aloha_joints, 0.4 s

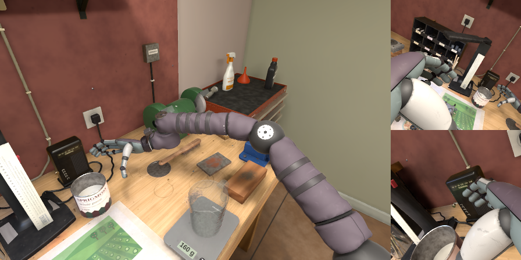R joints 54 47 42 59 34 33 -19, 769 -466 144, 50 78 -38, 86 -51 9, 114, tips 15 -48 121, 21 133 124, 4 132 124, -12 129 123, -31 130 104. L joints -38 -15 -2 110 -7 33 57, 474 22 463, 9 -83 -55, -99 -10 -2, 114, tips 15 24 137, 21 -109 141, 4 -109 141, -13 -110 136, -28 -111 118. Torso joints 512. Camera 415 54 663, 6 -84 -55, -99 -10 3
[-0.667, -0.267, -0.036, 1.918, -0.117, 0.574, 0.990, 1.00, 0.015, 0.024, 0.137, 0.021, -0.109, 0.141, 0.004, -0.109, 0.141, -0.013, -0.110, 0.136, -0.028, -0.111, 0.118, 0.934, 0.822, 0.735, 1.027, 0.588, 0.578, -0.330, 1.00, 0.015, -0.048, 0.121, 0.021, 0.133, 0.124, 0.004, 0.132, 0.124, -0.012, 0.129, 0.123, -0.031, 0.130, 0.104, 0.512]

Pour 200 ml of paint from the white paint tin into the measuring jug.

[-0.667, -0.266, -0.037, 1.917, -0.117, 0.574, 0.990, 1.00, 0.015, 0.024, 0.137, 0.021, -0.109, 0.141, 0.004, -0.109, 0.141, -0.013, -0.110, 0.136, -0.028, -0.111, 0.118, 0.930, 0.835, 0.739, 1.032, 0.591, 0.562, -0.344, 1.00, 0.015, -0.036, 0.131, 0.021, 0.121, 0.134, 0.004, 0.121, 0.133, -0.012, 0.121, 0.130, -0.030, 0.122, 0.111, 0.512]
